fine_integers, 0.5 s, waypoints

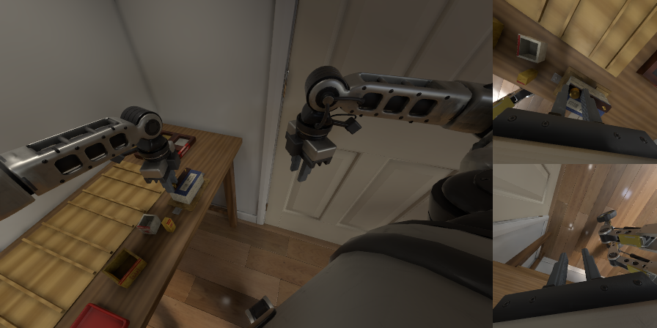R 300 -312 155, 0 0 -100, -98 22 0, 27. L 502 -20 75, 0 0 -100, 87 -50 0, 24. Base. Head -31 45. Camera 110 -42 486, 60 -36 -71, -52 -86 0
30022,-31201,15507,-19602,24521,12,2740,50233,-1987,7461,-27144,-15760,-4,2416,0,0,0,-5422,7867

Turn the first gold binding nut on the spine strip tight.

30018,-31201,15486,-19605,24522,14,2740,50213,-1935,7478,-27986,-14246,-20,1216,1,0,0,-5415,7866
